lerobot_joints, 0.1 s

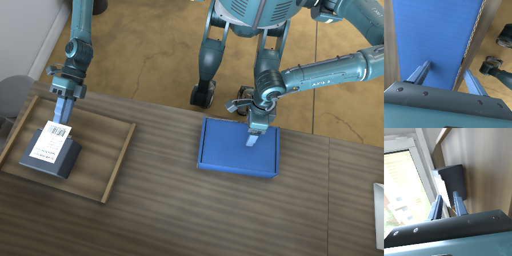R joints 111 86 -125 97 -147 18 -28, 571 -523 89, 92 -9 -39, -38 3 -92, 27. L joints 111 19 -109 96 98 -74 -13, 481 42 69, 18 1 -98, -98 -5 -18, 81. Torso joints 241. Base. Camera 799 -95 828, -35 -5 -93, -19 98 2
{"right_j1.pos": 111.4, "right_j2.pos": 85.9, "right_j3.pos": -124.8, "right_j4.pos": 96.9, "right_j5.pos": -147.3, "right_j6.pos": 18.0, "right_j7.pos": -28.1, "right_grip.pos": 24, "left_j1.pos": 110.8, "left_j2.pos": 18.9, "left_j3.pos": -109.2, "left_j4.pos": 95.9, "left_j5.pos": 98.2, "left_j6.pos": -74.2, "left_j7.pos": -12.8, "left_grip.pos": 74, "t1.pos": 241.1, "forward.pos": 0.0, "left.pos": 0.0, "turn_left.pos": 0.0}

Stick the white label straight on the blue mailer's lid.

{"right_j1.pos": 110.2, "right_j2.pos": 82.6, "right_j3.pos": -124.4, "right_j4.pos": 93.3, "right_j5.pos": -146.5, "right_j6.pos": 16.8, "right_j7.pos": -27.2, "right_grip.pos": 11, "left_j1.pos": 110.2, "left_j2.pos": 18.7, "left_j3.pos": -109.2, "left_j4.pos": 95.2, "left_j5.pos": 99.1, "left_j6.pos": -74.5, "left_j7.pos": -13.6, "left_grip.pos": 73, "t1.pos": 240.6, "forward.pos": 0.2, "left.pos": 0.0, "turn_left.pos": 0.0}
